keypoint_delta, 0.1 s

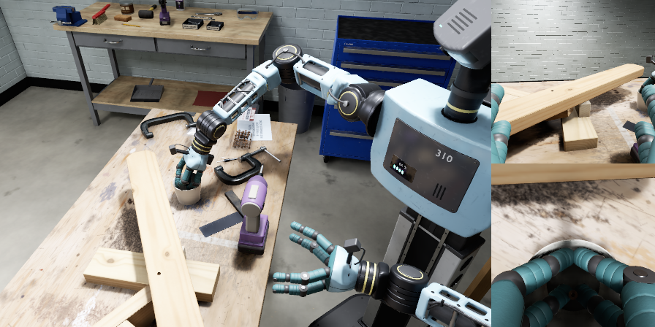R -197 772 882, -44 88 -15, -32 0 95, 0, tips 19 -6 130, 19 7 130, -19 8 131, -19 -8 131. L 84 603 469, -94 0 33, 33 0 94, 112, tips 19 66 131, 19 -66 131, -19 -66 131, -19 66 131. Camera 1734, 0 62 79, 100 0 0

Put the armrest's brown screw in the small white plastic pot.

R500502500t500499500i500500499m500498499r500502499 L500500500t500500500i500499499r500500500
